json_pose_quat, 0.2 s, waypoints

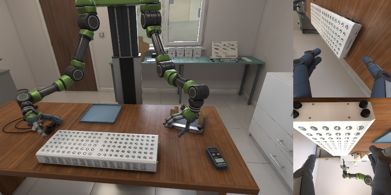R 586 -371 151, 7 79 -61, -100 4 -6, 126, tips 0 -75 145, 12 74 146, -12 74 146. L 652 320 173, 18 -72 -67, -16 65 -74, 105, tips 0 61 146, 12 -60 147, -12 -60 147. Base. Camera 1322 203 704, -89 -3 -45, -1 100 -3
{"right": {"position": [0.586, -0.371, 0.151], "rotation": [0.335, -0.630, 0.640, 0.285], "gripper": 0.126, "thumb": [0.000, -0.075, 0.145], "index": [0.012, 0.074, 0.146], "middle": [-0.012, 0.074, 0.146]}, "left": {"position": [0.652, 0.320, 0.173], "rotation": [0.049, -0.113, 0.906, -0.405], "gripper": 0.105, "thumb": [0.000, 0.061, 0.146], "index": [0.012, -0.060, 0.147], "middle": [-0.012, -0.060, 0.147]}, "base": [0.000, 0.000, 0.000]}

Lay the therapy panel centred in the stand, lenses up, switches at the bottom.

{"right": {"position": [0.585, -0.370, 0.152], "rotation": [0.335, -0.630, 0.641, 0.284]}, "left": {"position": [0.652, 0.321, 0.172], "rotation": [0.049, -0.113, 0.906, -0.406], "thumb": [0.000, 0.062, 0.146]}, "base": [0.011, -0.041, 0.000]}
